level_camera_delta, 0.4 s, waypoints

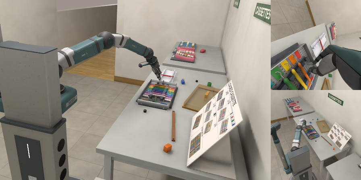R 219 585 1557, 44 88 -18, 26 7 96, 4, tips 15 33 125, 15 61 126, 6 44 74. Base. Camera 656, 3 41 91, 100 -7 0

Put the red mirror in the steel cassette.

R499500501500500500499t500499500i500500500m500500500 B503500500
